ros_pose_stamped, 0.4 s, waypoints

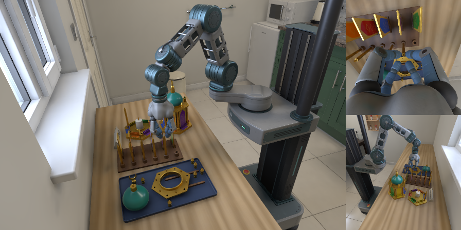R 526 40 158, 0 0 -100, -57 82 0, 23, tips 0 -21 157, 22 0 158, 0 21 157, -21 0 157. Base. Camera 664 800 730, -20 -82 -54, -96 28 -7
pose: {position: {x: 0.5257, y: 0.0399, z: 0.1580}, orientation: {x: 0.299, y: -0.954, z: 0.000, w: 0.001}}
gripper: {position: 0.0227}
thumb: {thumb_x: 0.0000, thumb_y: -0.0210, thumb_z: 0.1570}
index: {index_x: 0.0215, index_y: 0.0000, index_z: 0.1577}
middle: {middle_x: 0.0000, middle_y: 0.0207, middle_z: 0.1575}
ring: {ring_x: -0.0212, ring_y: 0.0000, ring_z: 0.1574}
base: {forward: 0.0000, left: 0.0000, turn_left: 0.000}

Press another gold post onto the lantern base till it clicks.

pose: {position: {x: 0.5254, y: 0.0385, z: 0.1491}, orientation: {x: 0.298, y: -0.955, z: 0.000, w: -0.002}}
gripper: {position: 0.0234}
thumb: {thumb_x: 0.0000, thumb_y: -0.0212, thumb_z: 0.1570}
index: {index_x: 0.0222, index_y: 0.0000, index_z: 0.1570}
middle: {middle_x: 0.0000, middle_y: 0.0213, middle_z: 0.1574}
ring: {ring_x: -0.0220, ring_y: 0.0000, ring_z: 0.1566}
base: {forward: -0.0001, left: 0.0000, turn_left: 0.001}
